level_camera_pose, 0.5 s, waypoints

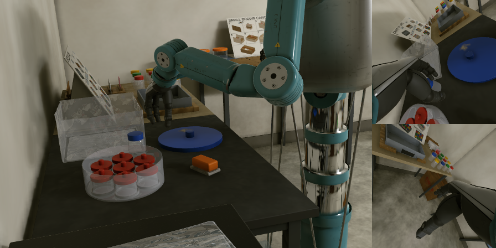R 362 320 1789, 0 100 0, -83 0 56, 96, tips 15 -12 123, 21 106 124, 4 106 125. L -92 347 1128, 0 100 0, 58 -1 -81, 46, tips 15 -16 124, 23 -77 126, 6 -77 126. Base. Camera 1262, -2 31 95, 100 6 0
R591580697500600500417500556096t500500500i500500500m500500500 L477587532500600500558499419046t500500500i500500500m500500500 B500500500

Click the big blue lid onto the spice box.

L495593564501600500576499435045t499500500
